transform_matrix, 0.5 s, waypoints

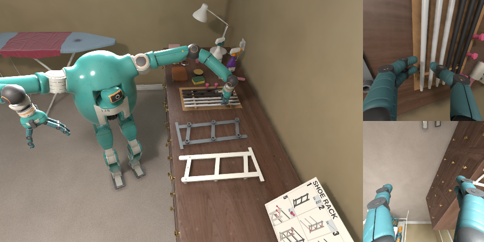R 395 -313 352, 11 13 -98, 2 99 14, 126, tips 0 -75 146, 12 74 147, -12 74 147. L 270 732 93, -32 12 -94, -87 35 35, 24, tips 0 21 145, 12 -20 147, -12 -20 147. Base. Camera 1172 -114 1105, -60 35 -72, 46 89 4
right matrix: -0.994 0.023 0.109 0.395 0.037 0.990 0.134 -0.313 -0.105 0.137 -0.985 0.352; gripper: 0.126; thumb: 0.000 -0.075 0.146; index: 0.012 0.074 0.147; middle: -0.012 0.074 0.147
left matrix: -0.367 -0.872 -0.325 0.270 -0.930 0.346 0.121 0.732 0.007 0.347 -0.938 0.093; gripper: 0.024; thumb: 0.000 0.021 0.145; index: 0.012 -0.020 0.147; middle: -0.012 -0.020 0.147
base: 0.000 0.000 0.000

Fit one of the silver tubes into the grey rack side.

left matrix: -0.358 -0.875 -0.326 0.251 -0.934 0.335 0.125 0.743 0.000 0.349 -0.937 0.032
